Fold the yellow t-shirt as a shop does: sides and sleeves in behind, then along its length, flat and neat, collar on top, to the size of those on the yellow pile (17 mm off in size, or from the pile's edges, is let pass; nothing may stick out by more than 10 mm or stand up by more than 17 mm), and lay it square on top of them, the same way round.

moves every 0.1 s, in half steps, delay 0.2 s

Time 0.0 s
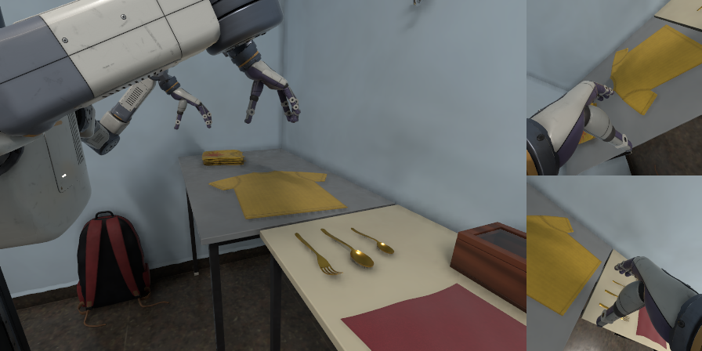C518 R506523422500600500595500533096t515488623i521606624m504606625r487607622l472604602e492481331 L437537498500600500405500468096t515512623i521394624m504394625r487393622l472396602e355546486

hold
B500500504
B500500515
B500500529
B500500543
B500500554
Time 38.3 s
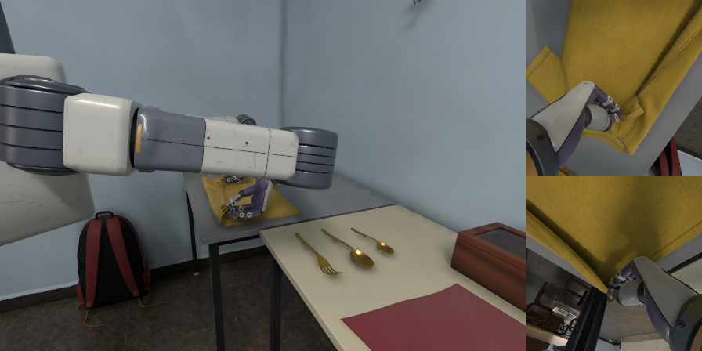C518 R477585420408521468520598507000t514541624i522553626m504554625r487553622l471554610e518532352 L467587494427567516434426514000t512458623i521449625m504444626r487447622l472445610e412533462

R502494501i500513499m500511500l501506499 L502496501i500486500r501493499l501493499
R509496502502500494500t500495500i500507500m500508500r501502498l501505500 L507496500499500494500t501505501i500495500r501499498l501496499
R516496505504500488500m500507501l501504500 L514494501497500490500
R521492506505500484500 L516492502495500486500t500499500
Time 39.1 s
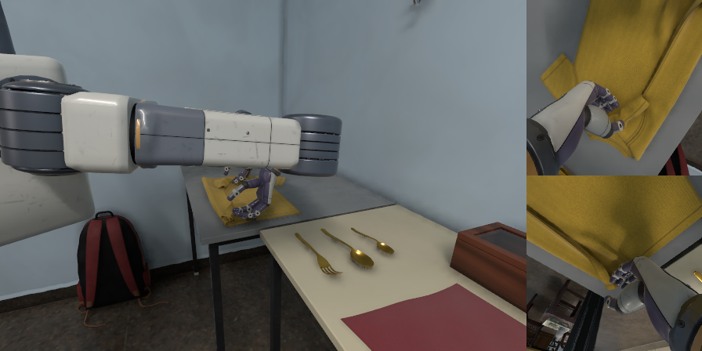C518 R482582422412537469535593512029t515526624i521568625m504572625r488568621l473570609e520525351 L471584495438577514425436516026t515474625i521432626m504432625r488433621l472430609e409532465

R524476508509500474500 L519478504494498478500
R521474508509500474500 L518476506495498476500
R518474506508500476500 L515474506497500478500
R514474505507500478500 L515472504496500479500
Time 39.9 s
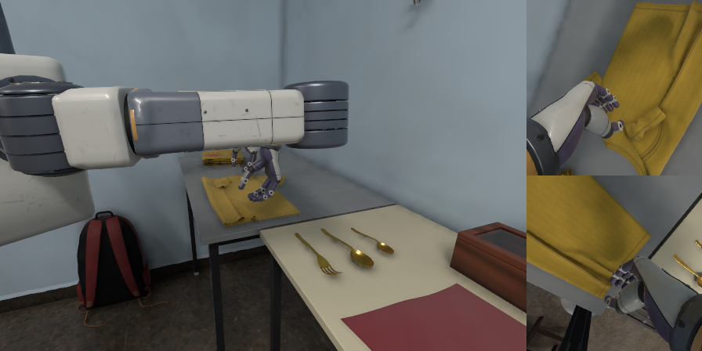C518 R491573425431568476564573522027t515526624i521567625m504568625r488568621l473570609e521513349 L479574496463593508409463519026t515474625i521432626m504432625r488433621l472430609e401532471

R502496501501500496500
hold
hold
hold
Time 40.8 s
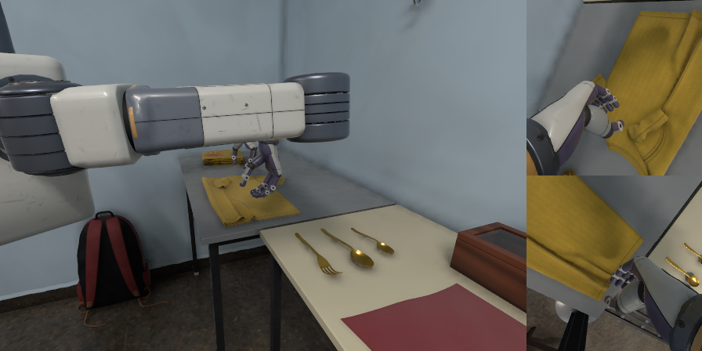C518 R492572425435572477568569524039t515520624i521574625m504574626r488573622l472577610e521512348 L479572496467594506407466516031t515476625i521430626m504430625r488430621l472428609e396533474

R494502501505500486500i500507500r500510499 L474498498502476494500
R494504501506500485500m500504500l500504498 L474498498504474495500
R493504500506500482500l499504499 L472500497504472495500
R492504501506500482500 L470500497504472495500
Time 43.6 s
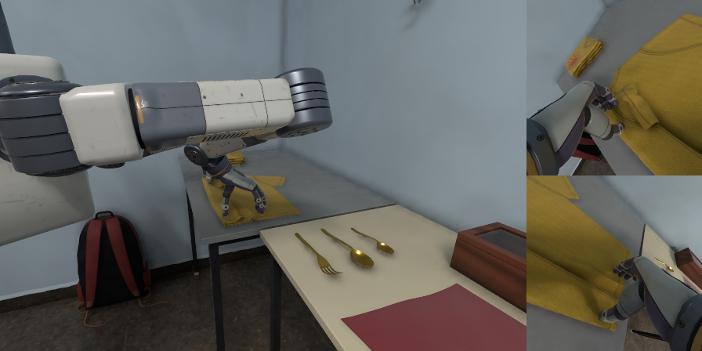C518 R486589426499600500594501533085t515497624i521596626m504596626r488597621l472597606e516512362 L453587493500600500483500402036t515479625i521428626m504427625r488427621l472425609e367557476

hold
hold
R500502500
hold
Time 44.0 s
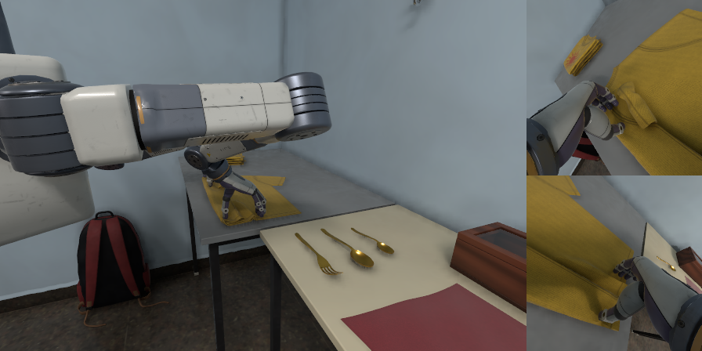C518 R486592426500600500594500533085t515497624i521596626m504596625r488597621l472597606e516513362 L453589493500600500483500401036t515479625i521428626m504427625r488427621l472425609e367558475

Rt500495500i500505500m500506500r500506500l500504498 L503500500
R498502499t500492499i500507499m500509499r500507500l500505497 L508500499
R496504499t500492499m500509500 L514500498
R494504498t500495498m500506499 L517502498
R494502498i500501500 L518502496
R494502498 L521500496
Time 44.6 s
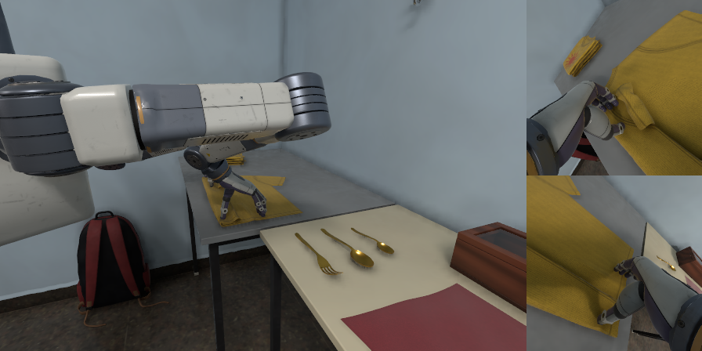C518 R486592426499600500594500533096t515490623i521602625m504604625r488603622l473600605e516513362 L454589492500600500483500402036t515479625i521428626m504427625r488427621l472425609e368558475

Rt500501500 L525500497
R498502499t500503501m500499501 L525500497
Rt501504501m500498501 L525500497
Rt501505501m500497501 L524500495
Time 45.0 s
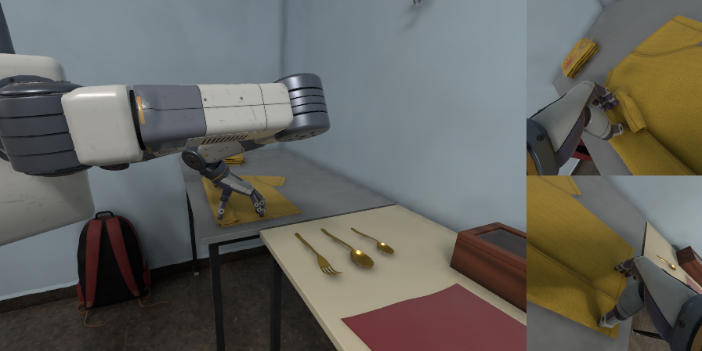C518 R484592426500600500594500533096t515488622i521604625m504607624r488604621l473599605e516513363 L460590491500600500483500402036t515479625i521428626m504427625r488427621l472425609e374558474

Rt501505501m500496501 L524500495e522492497
Rt500504501m500495501 L522500497
R500502500 L521500498
Rm499496501 L518502496
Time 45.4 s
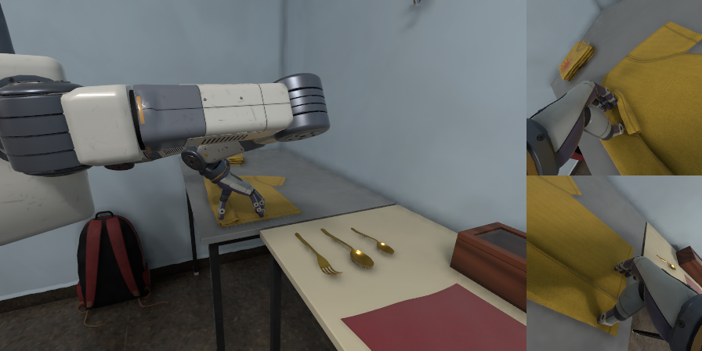C518 R484592425500600500594500533096t516492623i521604625m504606625r488604621l473599605e516513363 L465589491500600500483500402036t515479625i521428626m504427625r488427621l472425609e379557473

R500502500500500500500 L514502498
Rm500497500 L508502499
Rm500497500
hold
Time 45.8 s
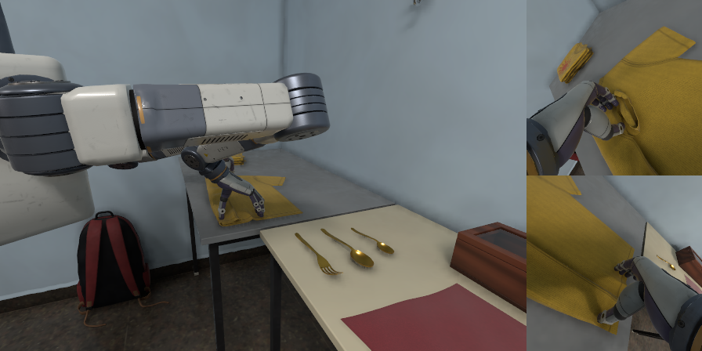C518 R484592425500600500594500533095t516493624i521604625m503603626r488604621l473599605e516513363 L468590490500600500483500402036t515479625i521428626m504427625r488427621l472425609e382557472

L500500500
Rm500499500
Rt499501500
Rm501500500
hold
hold
hold
Rm500501500
hold
hold
hold
hold
Rm500501500
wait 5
Rt500501500
hold
Rm499501501
hold
hold
hold
hold
Rm500499500
hold
hold
Rm501499499
hold
hold
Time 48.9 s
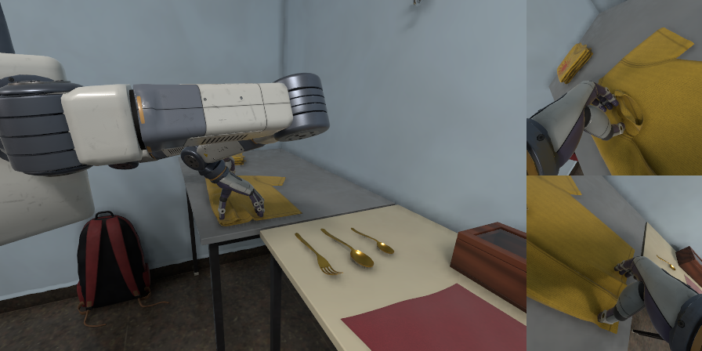C518 R484592425500600500594500533094t516494624i521604625m504603625r488604621l473601604e516513363 L468590490500600500483500402036t515479625i521428626m504427625r488427621l472425609e382557472

hold
hold
hold
Rm500500501
hold
hold
hold
Rm500499500
hold
hold
hold
hold
hold
hold
hold
Rm499500500
hold
hold
hold
hold
hold
hold
Rm501500500
hold
hold
Rm500500501
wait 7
Rm500499499
hold
hold
hold
Rt500502501i500499500m500497500r500497500l500499501
Rt500498499i500502499m500503500r500503500l499503498 L503496500
R498502499m500505500 L507494500
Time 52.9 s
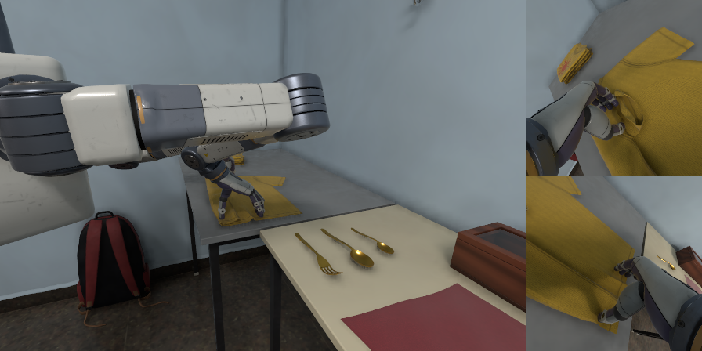C518 R484592425500600500594500533094t516494624i521603625m504603625r488604621l472601604e516513363 L468590490500600500483500402036t515479625i521428626m504427625r488427621l472425609e382557472

L511496498
R497502498m500504501l500502499 L512498497
L514500498
L517500498
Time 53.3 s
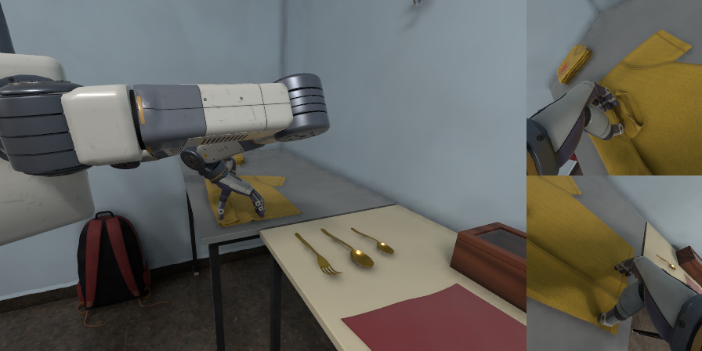C518 R484592425500600500594500533096t516493623i521605624m504608625r487607621l472604602e516513363 L470589490500600500483500402036t515479625i521428626m504427625r488427621l472425609e384556471

Rm500499500 L520500497
L522500497
L522502497
Rm500498500 L524502495
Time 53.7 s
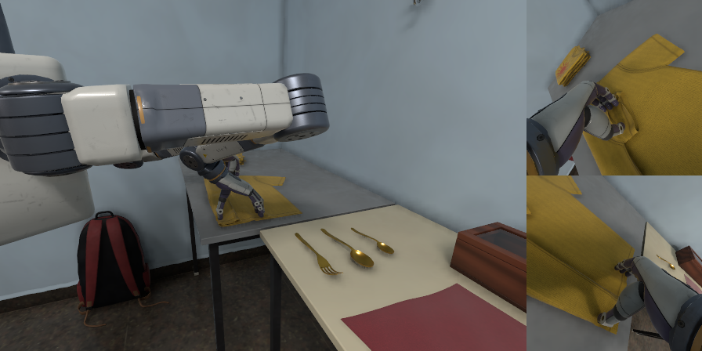C518 R484592425500600500594500533096t516492623i521605624m504608625r487607621l472605602e516513363 L473589489500600500483500401036t515479625i521428626m504427625r488427621l472425609e386556470

L521500496
L521500496
Rm500498500 L520500497
L520500497
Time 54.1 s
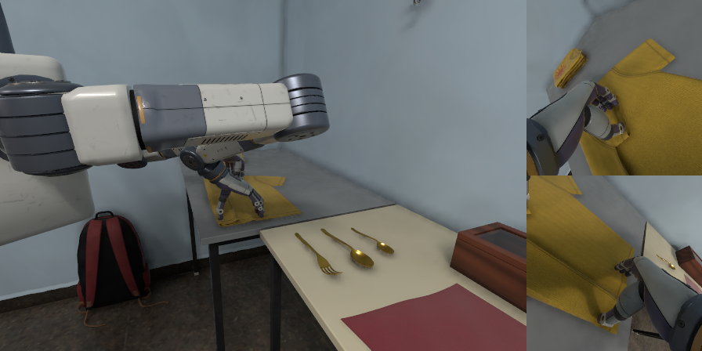C518 R484592425500600500594500533096t516492623i521605624m504608625r487607621l472605602e516513363 L478589488500600500483500402036t515479625i521428626m504427625r488427621l472425609e391555468

L517500498
L512502497
Rm500498501
L502500501
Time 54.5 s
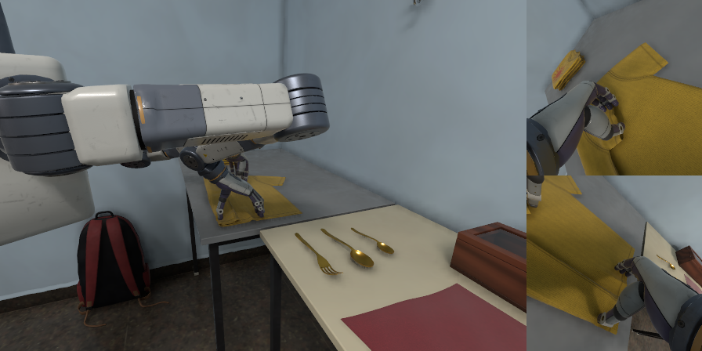C518 R484592425500600500594500533096t516492623i521605624m504607625r487607621l472605602e516513363 L482589488500600500483500402036t515479625i521428626m504427625r488427621l472425609e395554466

hold
hold
hold
hold
hold
hold
hold
hold
hold
hold
Rm500499500
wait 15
Rt501500500
hold
hold
hold
hold
hold
Rt499500500
hold
hold
hold
hold
hold
hold
Rm500498501
hold
hold
hold
hold
hold
hold
hold
Rm500499500
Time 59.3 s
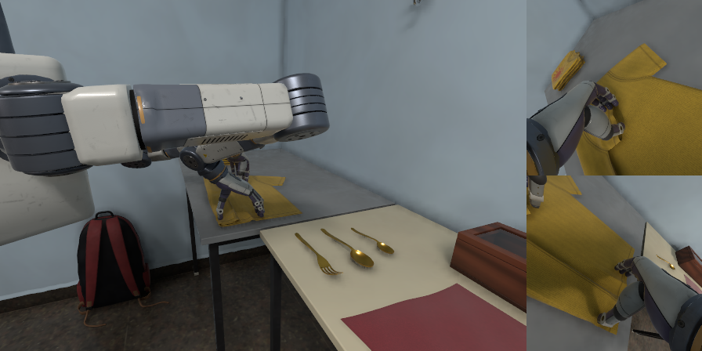C518 R484592425500600500594500533096t516492623i521605624m504606626r487607621l472605602e516513363 L482589488500600500483500402036t515479625i521428626m504427625r488427621l472425609e395554466

Rt499512504i500490502m500492500r500493500l500495503 Lt500494500i500506500m500505500r500505500l500506500
R499496502t499519503i500483502m500488500r500488500l501491505 L503496500500504500500
R500488500t500516501m500488500r500488500 L506492502500508500500m500505500
R503478500t500508499i500489500m500489500r500488500l501491504 L508490503500510500500t500496499i500503499m500501500r500503500
R506474502t500504499i500490500m500488500r500488500l500490503 L506490502500512500500t500499500i500501500m500502500
R506478502500506500500t500509500i500490500m500488500r500488500l500489502 L509488502500514500500
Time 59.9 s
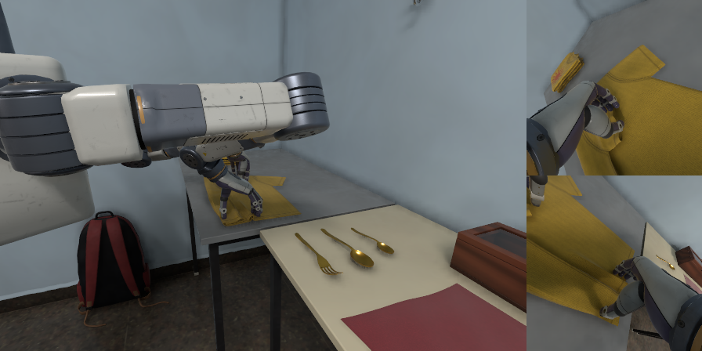C518 R483591425500600500594500533071t515507626i521591626m504596626r488596621l472597606e516513363 L483588488500600500480500402026t515473625i521433626m504432625r488431621l472431609e395554467

R506482502500510500500t500511500i500489500m500488500r500488500l500488501 L509486504500514500500
R508486503500512500500t500510500i500488500m500488500r500488500l500488500 L511486506500516500500e497484510
R510486503498514499500t500509500i500487500m500488500r500488500l500488500 L511488506500516500500
R515486504498516499500t500509500i500493500m500488500r500489500l500489500 L512488507500516500500
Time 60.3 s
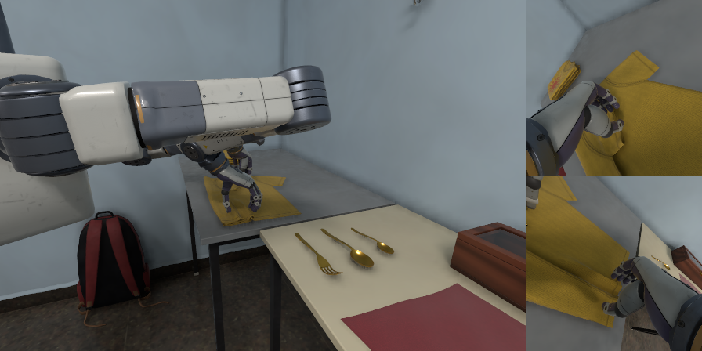C518 R485586425500600500596500529050t515515625i521579626m504582626r488581622l473584609e516510362 L485586488500600500470500404023t515472625i521434626m504434625r488433621l472431609e395552468

R516486505500516500500t500503500i500495500m500494500r500495500l500495500 L512488507500518500500
R521486506500518500500t500504500m500496500r500497500l500496500 L516488509500520500500
R524486505500520500500t501506498i500495499m500498499 L516490509498518499500
R525488507500520500500t501516495i500491497m500495498 L516490512498518499500
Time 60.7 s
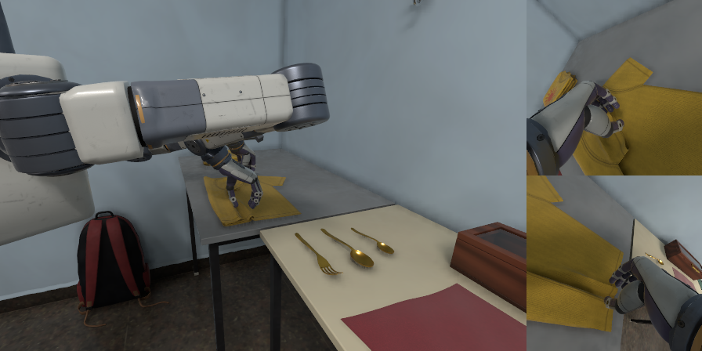C518 R488583426500600500599500517028t515525625i521567626m504568626r488568622l473570609e516509363 L488583490500600500457500410023t515472625i521434626m504434625r488433621l472431609e395549470

R527488508500520500500t500501500i500501500m500499500r500499500 L515488514500520500500
R531490509500522500500 L516488515501520498500
R536494509501522498500m500502501 L519492514501518498500
R538496509500522500500t500496501i500502500 L518494516500518500500
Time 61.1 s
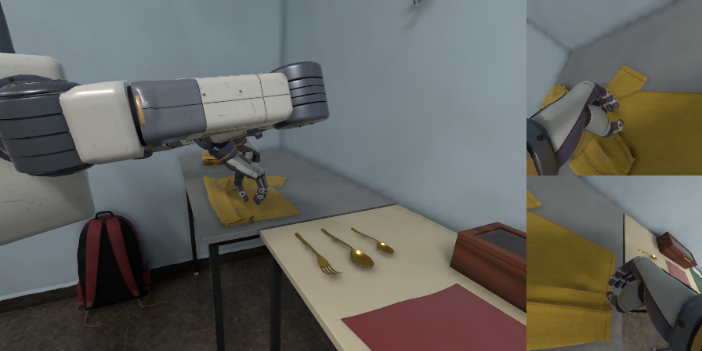C518 R494580428500600500600500501016t516533623i521562625m504565625r488567622l473569609e515508363 L491580493500600500444500417023t515472625i521434626m504434625r488433621l472431609e395546470

R538498509500520500500 L518494516500520500500
R541500509500520500500 L518494516500520500500
R543502510500520500500 L518494516500518500500
R544504511500520500500 L520496517500516497500
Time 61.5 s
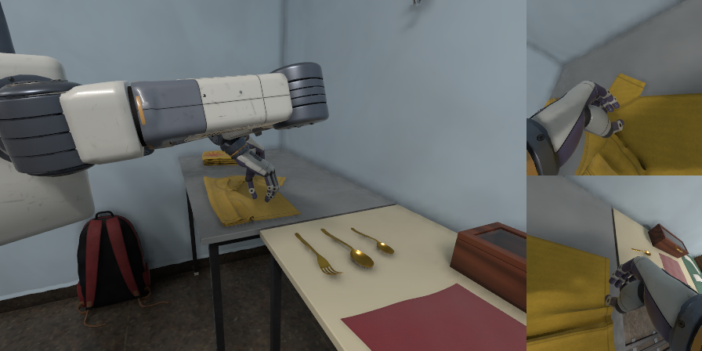C518 R501579429500600500599500487024t515528624i521566625m504566625r488567622l473569609e515509364 L495579496500600500434500425023t515472625i521434626m504434625r488433621l472431609e396545470

R544506511501520498500 L518496519500516497500
R543506513501518498500 L516496519500516500500
R542508511500516500500 L515498516500514500500
R542508511500516500500 L516500515501512498500
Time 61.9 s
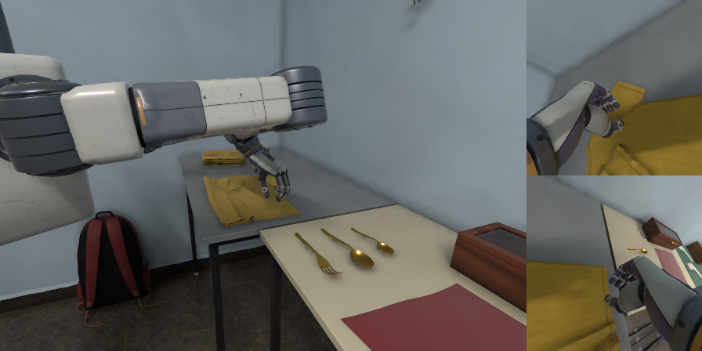C518 R512580432500600500596500470024t515527625i521566625m504566625r488567622l473569609e515511365 L499578500500600500424500435023t515472625i521434626m504434625r488433621l472431609e400541469

R540508510500516500500 L515500516501512498500
R536508509500512500500 L514498515500512500500
R528508506498510499500 L510500510500508500500
R515504504 L505500506500504500500
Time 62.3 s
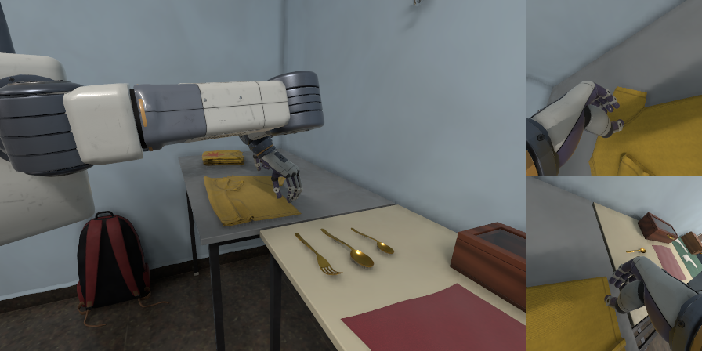C518 R520582434499600500591501459024t515527625i521566625m504566625r488567622l473569609e514512367 L502578504500600500418500443023t515472625i521434626m504434625r488433621l472431609e403539468

R504500501501502498500
hold
R500500500
hold
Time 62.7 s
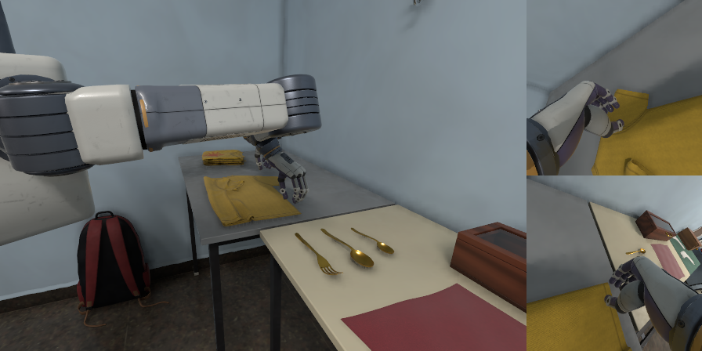C518 R523583435500600500590500456024t515527625i521566625m504566625r488567622l473569609e514513367 L503578505500600500416500445023t515472625i521434626m504434625r488433621l472431609e404538467

R498500503 L498502503 B500500499
R495500506500498500500 L494500505 B500500497
R494500511 L488500509500498500500 B500500495
R492500514500498500500 L484500511500496500500 B500500493
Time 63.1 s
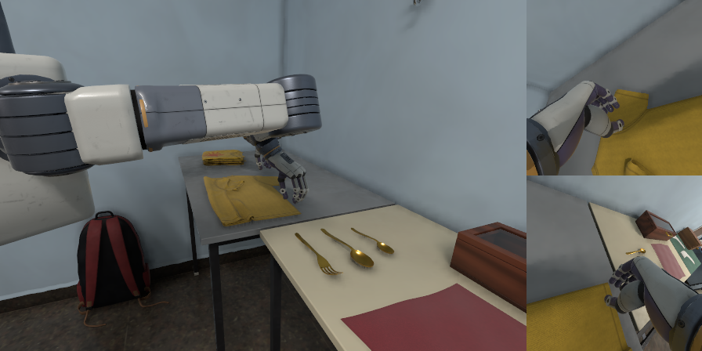C518 R523583435500600500590500456024t515527625i521566625m504566625r488567622l473569609e514513368 L503578505500600500416500445023t515472625i521434626m504434625r488433621l472431609e404538467

R490500517500496500500 L481500516500496500500 B500500491
R486500522500494500500 L477500517500496500500 B500500490
R486500525500494500500 L473500519500494500500 B500500488
R484500528500494500500 L469502524500494500500e473502519 B500500486
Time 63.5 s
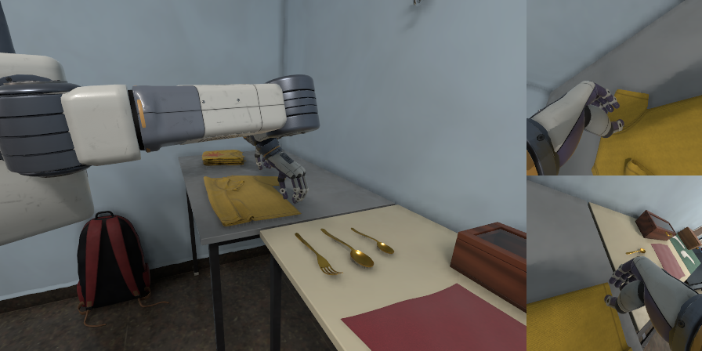C518 R523583435500600500590500456024t515527625i521566625m504566625r488567622l473569609e512513367 L504577505500600500416500446023t515472625i521434626m504434625r488433621l472431609e404539469

R481500531500494500500 L467500527500494500500 B500500485
R480500533500494500500 L463498529500494500500 B500500484
R478500536500492500500 L459500531500492500500 B500500482
R477500537500492500500 L456500532500492500500 B500500480
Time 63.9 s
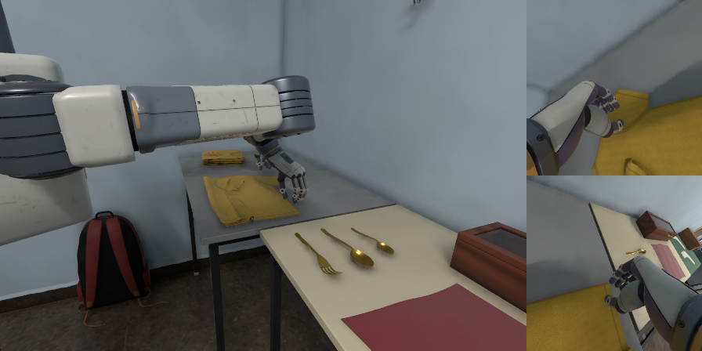C518 R523583436500600500590500456024t515527625i521566625m504566625r488567622l473569609e510514367 L503578505500600500416500445023t515472625i521434626m504434625r488433621l472431609e403540473

R475500539500492500500 L455500533500492500500 B500500479
R473500542500492500500 L453500535500492500500 B500500479
R472500544500490500500 L451500538500490500500 B500500478
R471500545500490500500 L448500539499490502500 B500500477
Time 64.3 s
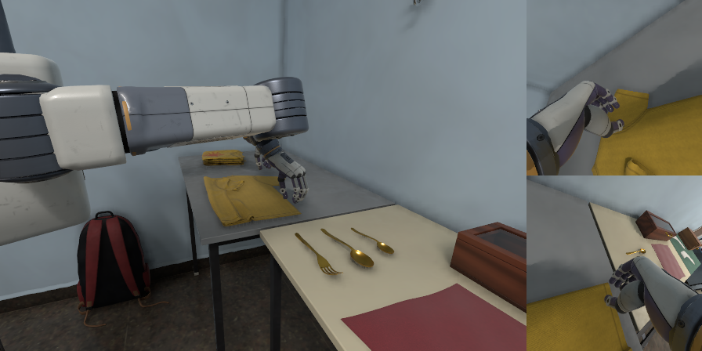C518 R523582435500600500590500456024t515527625i521566625m504566625r488567622l473569609e507514366 L503578505500600500416500445023t515472625i521434626m504434625r488433621l472431609e402542476

R471500545500490500500 L448502539499490502500 B500500477
R471500545500490500500 L448500539500490500500e452500524 B500500477
R472500547501490498500 L447500540500490500500 B500500476
R471500548501490498500 L446500542500490500500 B500500476
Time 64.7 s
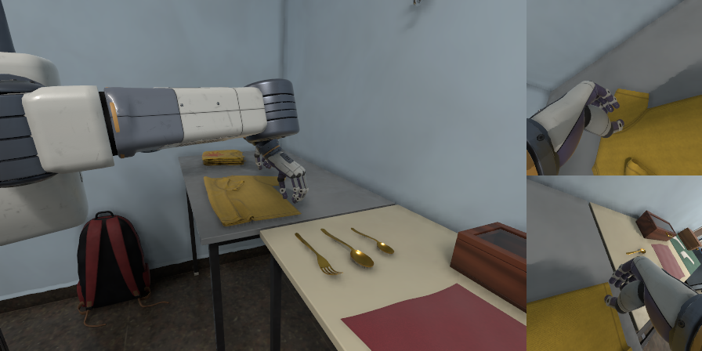C518 R523582435500600499590500457024t515527625i521566625m504566625r488567622l473569609e502515366 L503578505500600500417500445023t515472625i521434626m504434625r488433621l472431609e402543480

R469500547500490500500 L447500540500490500500 B500500476
R471500545500490500500 L448500539500490500500 B500500476
R473500545500492500500 L449500537500492500500 B500500477
R473500545500492500500 L449500537500492500500 B500500478
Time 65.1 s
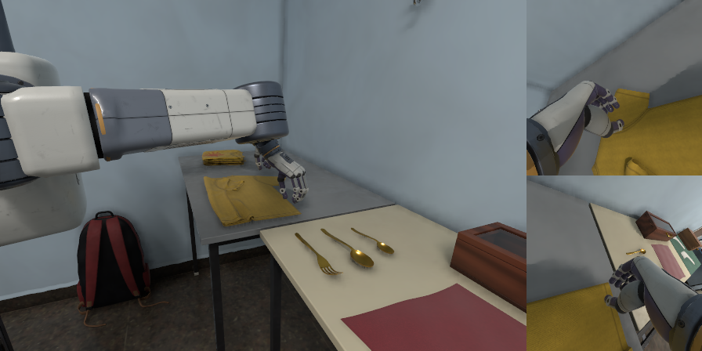C518 R523583435500600500590500457024t515527625i521566625m504566625r488567622l473569609e498516365 L503577505500600500417500445023t515472625i521434626m504434625r488433621l472431609e401544483

R472500544500490500500 L452498537500492500500 B500500479
R473500539500490500500 L455500536500492500500 B500500479
R477500537500492500500 L457502533500492500500 B500500481
R478500536502494501500 L460500530500492500500 B500500482
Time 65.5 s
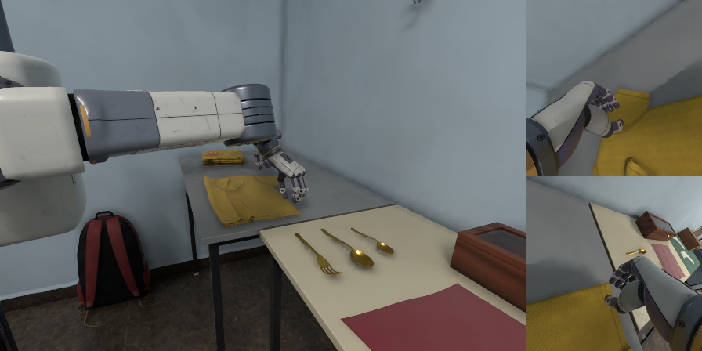C518 R523582436500600499590500457024t515527625i521566625m504566625r488567622l473569609e493517366 L503577505500600500416500445023t515472625i521434626m504434625r488433621l472431609e401544485

R479502534500494500500 L461500528499492502500 B500500483
R481500531500494500500 L465500526499494502500e470490513 B500500484
R481500528500494500500 L469500524500494500500 B500500485
R483500525501494498500 L473500522500494500500 B500500487
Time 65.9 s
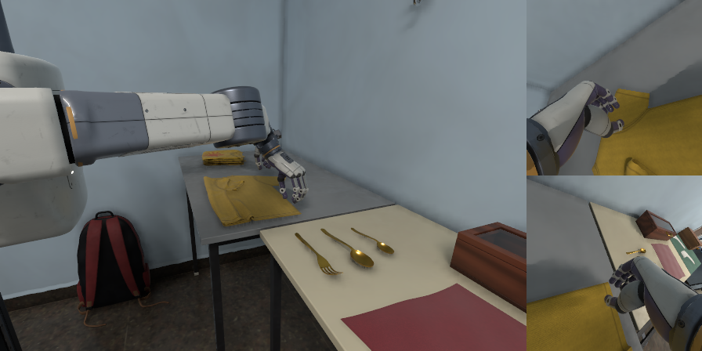C518 R523583436500600499590500456024t515527625i521566625m504566625r488567622l473569609e488518366 L503578505500600500416500445023t515472625i521434626m504434625r488433621l472431609e401544487

R487500520501494498500 L477500517500496500500 B500500489
R490500520 L481500516500496500500 B500500491
R492500514500498500500 L485500514 B500500493
R494500511500498500500 L487500510500498500500 B500500495
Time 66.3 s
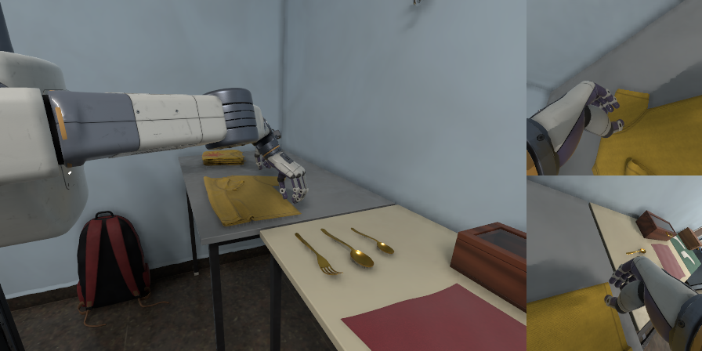C518 R523583435500600500590500457024t515527625i521566625m504566625r488567622l473569609e485518366 L503578505500600500416500445023t515472625i521434626m504434625r488433621l472431609e401543488

R497500508 L491500506 B500500496
R498500503
hold
hold
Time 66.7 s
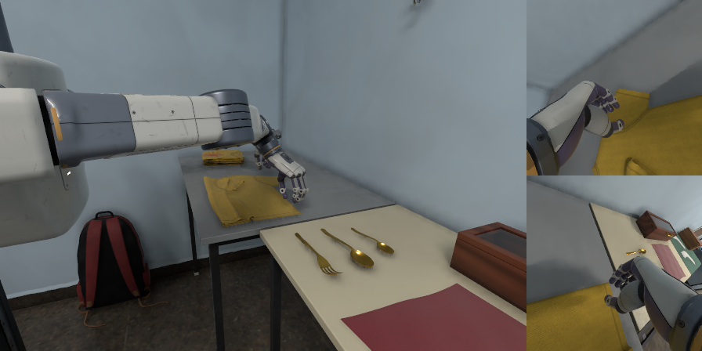C518 R523583436500600500590500456024t515527625i521566625m504566625r488567622l473569609e484519366 L503578505500600500416500445023t515472625i521434626m504434625r488433621l472431609e400543489

R500504500 L509502504
R500506500 L518504509
R501510498e502516494 L526506512
R502510497e504520495 L528508513
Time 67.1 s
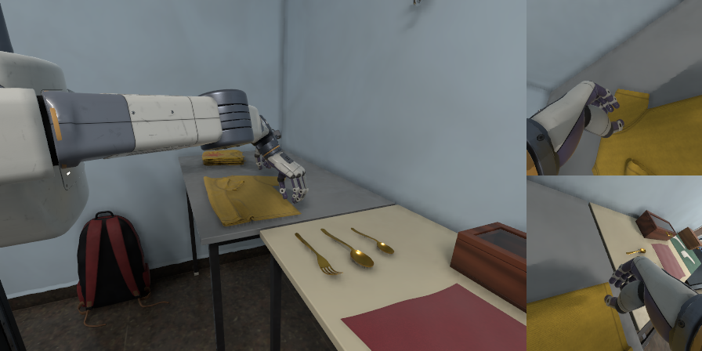C518 R523583436500600500590500456024t515527625i521566625m504566625r488567622l473569609e484519366 L504578506500600500416500446023t515472625i521434626m504434625r488433621l472431609e402543488

R501512498e501516496 L528510513
R501512498e501516496 L529510515
R500512500e499516494 L528512516
R501512498e500516497 L526514512
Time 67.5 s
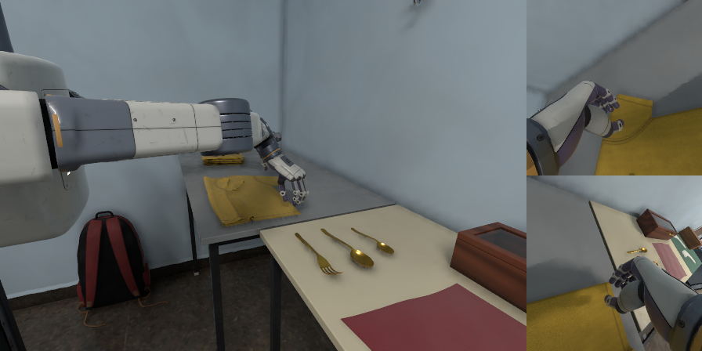C518 R523585435500600500590500456024t515527625i521566625m504566625r488567622l473569609e484522366 L509579508500600500416500445023t515472625i521434626m504434625r488433621l472431609e407543486

R501514498e498516499 L524516511
R501514498e499516502 L522518511
R500510500e498514499 L520518510
R498510499e500512500 L516520509
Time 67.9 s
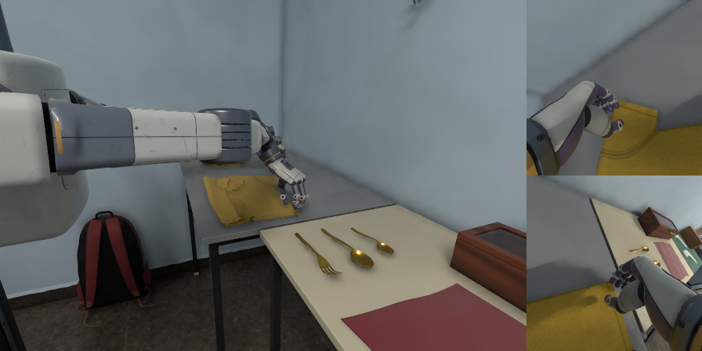C518 R524588435500600500590500456024t515527625i521566625m504566625r488567622l473569609e484526365 L516583511500600500416500446023t515472625i521434626m504434625r488433621l472431609e415543483

R501510498e500510497 L511520506
R501510498 L509522504
R500508500 L508520503
R500508500 L504520501
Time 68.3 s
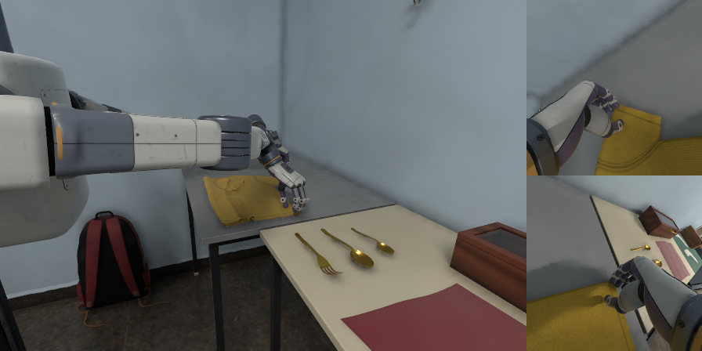C518 R524590434500600500590500456024t515527625i521566625m504566625r488567622l473569609e484528365 L519587513500600500416500445023t515472625i521434626m504434625r488433621l472431609e418544481

R500508500 L502518501
R500506500 L502514501
L502508501
Li500499500
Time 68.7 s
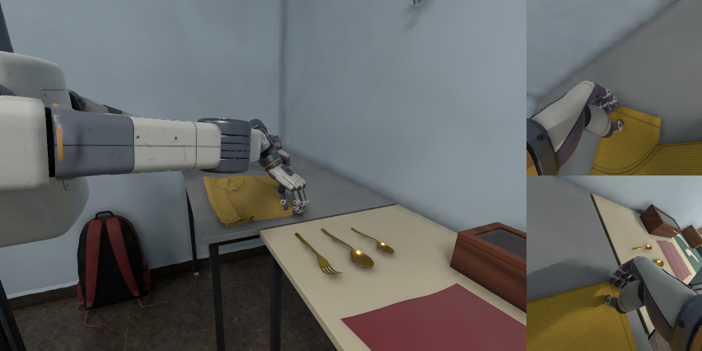C518 R524592434500600500590500456024t515527625i521566625m504566625r488567622l473569609e484529365 L520591513500600500416500445023t515472625i521434626m504434625r488433621l472431609e419545480

hold
hold
R498502503t500506500i500495500m500495500r500495500l500495500 L497504498t500494500i500505500m500505500r500504500l500505500
R495502504 L492504497
R494502505i500495500m500495500r500495500l500495500 L492504497t500494500m500505500r500504500l500505500
